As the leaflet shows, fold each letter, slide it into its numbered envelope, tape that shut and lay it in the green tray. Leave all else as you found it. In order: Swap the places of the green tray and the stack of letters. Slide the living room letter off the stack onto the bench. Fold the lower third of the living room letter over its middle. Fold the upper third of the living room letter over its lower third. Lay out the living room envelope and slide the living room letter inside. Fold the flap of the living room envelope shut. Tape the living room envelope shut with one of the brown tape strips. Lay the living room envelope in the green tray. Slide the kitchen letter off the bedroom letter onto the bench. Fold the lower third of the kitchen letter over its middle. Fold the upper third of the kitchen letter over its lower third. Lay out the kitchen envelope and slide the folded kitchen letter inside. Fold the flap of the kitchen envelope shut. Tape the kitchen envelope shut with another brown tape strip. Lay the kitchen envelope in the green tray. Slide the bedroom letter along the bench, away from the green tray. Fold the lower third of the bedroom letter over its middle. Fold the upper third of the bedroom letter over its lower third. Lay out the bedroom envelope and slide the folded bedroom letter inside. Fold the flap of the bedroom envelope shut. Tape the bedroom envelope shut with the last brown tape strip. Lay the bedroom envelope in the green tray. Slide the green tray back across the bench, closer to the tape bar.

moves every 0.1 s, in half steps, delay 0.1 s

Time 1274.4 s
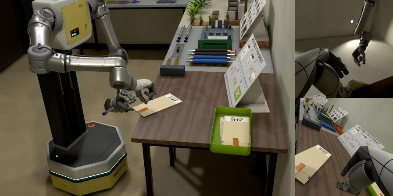C529 R483712620520597515577476558005t516535635i517566635m507547580r489543571e372645606 L458748669567507426496600506029t515473634i525428636m506428635r489427631e435724780

Lt500499500
hold
L501498503
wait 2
R493512526503500502500 L507498493
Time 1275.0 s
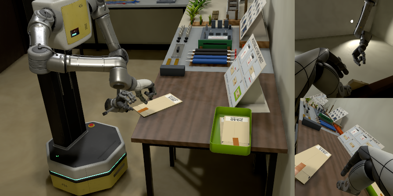C529 R483713620519597515577475558005t516535635i517566635m507547580r489543571e372645606 L458748669567507426496600506028t515471634i525428636m506427635r489427631e436724780

R485526554506500506500 L516500482
R478538576509500508500e502506501 L522500476497500501500
R475544588511500509500e503508502 L521500478
R475548588512500508500e507516504 L521498478e511482460
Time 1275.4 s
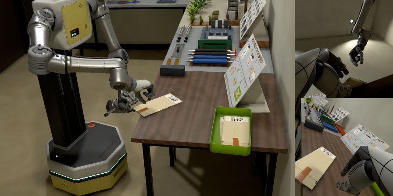C529 R481718629516597519578476558005t516535635i517566635m507547580r489543571e372646606 L461748666567507426496600505028t515471634i525428636m506427635r489427631e436723776

R476550579508500505500 L517498480e512482463
R480550565505500503500 L513498487e506488475
R483548553503500502500 Le499496490
R484546544
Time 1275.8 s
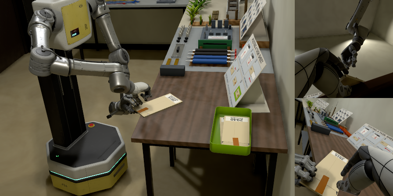C529 R476728646512596525579476556005t516535635i517566635m507547580r489543571e373649606 L465748662566506426496600505028t515471634i525428636m506427635r489427631e438720769

R485540538
R492524523
R496508510
hold
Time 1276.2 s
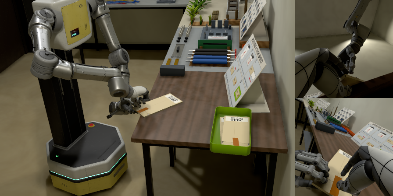C529 R473737653511596526579476556005t516535635i517566635m507547580r489543571e374652607 L465748662567507426495600505028t515471634i525428636m506427635r489427631e437720769

hold
Lt500499500i500503500m500502500r500502500
Lt501496500i500506500m500505500r500505500
Li500506500m500505500r500505500
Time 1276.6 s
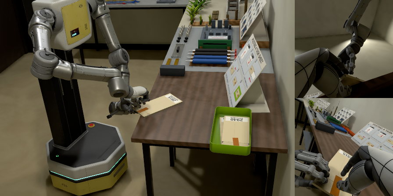C529 R473737653511596526579476556005t516535635i517566635m507547580r489543571e374652607 L465748662567507426495600505026t515471634i525429636m506428635r489428631e437720769

Lt501496500i500506500m500505500r500505500
Lt501496500i500506500m500505500r500505500
Li500506500m500505500r500505500
Lt501496501i500507500m500505500r500505500
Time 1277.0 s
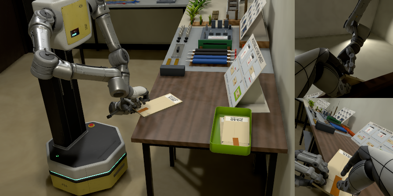C529 R473737653511596526579476556005t516535635i517566635m507547580r489543571e374652607 L465748662567507426495600505013t516466634i525437636m506435635r489435631e437720769

Lt501496500i500502499m500505500r500505500
Lt501496500m500505500r500505500
Lt500499500m500505500r500505500
Lt500497499i499503499m500501499r500501499
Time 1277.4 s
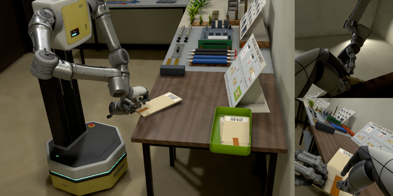C529 R473737653511596526579476556005t516535635i517566635m507547580r489543571e374652607 L465748662567507426495600505006t516463635i525440635m506440636r489440632e437720769

Lt501491497i499506499m500501498r500503499
Lt501486496i499508498m500502498
Lt501487496m500504498
Lt501487496i499507497
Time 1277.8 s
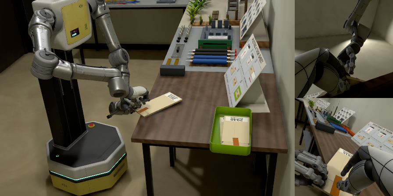C529 R473737653511596526579476556005t516535635i517566635m507547580r489543571e374652607 L465748662567507426496600505004t517461634i525442635m507440635r489440632e437720769

Lt501487496r500504498
Lt501487496
Lt501487496
Lt501487496i498507498r500503499
Lt501487496
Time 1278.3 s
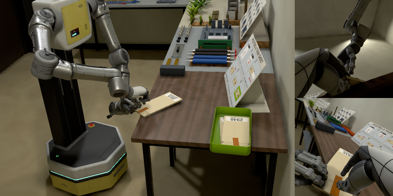C529 R473737653511596526579476556005t516535635i517566635m507547580r489543571e374652607 L465748662567507426496600505004t517461634i525442635m507441635r489441632e437720769

Lt501487496
Lt501487496
Lt501487496
Lt501488496i499508497
Lt501488496
Lt501488496
Lt501487496m500503499
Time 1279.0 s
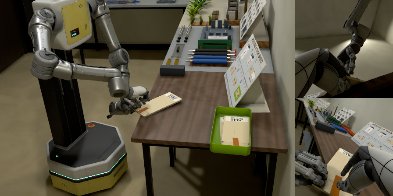C529 R473737653511596526579476556005t516535635i517566635m507547580r489543571e374652607 L465748662567507426496600505004t517461634i525442635m507441635r489440632e438720769

R500500504 Lt501487496
R499514502500502500500 Lt501487496
R499528497500504500500 Lt501487496
R499532497 Lt501487496
R500526500 Lt501487496
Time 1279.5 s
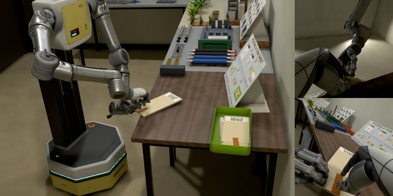C529 R473739652511596526580476555005t516535635i517566635m507547580r489543571e375654608 L465748662567507426496600505004t517461634i525442635m507441635r489441632e437720769

R499514502 Lt501487496
R498510503 Lt501487496
Lt501487496m499502499
Rt499497501 L499500502t501487496
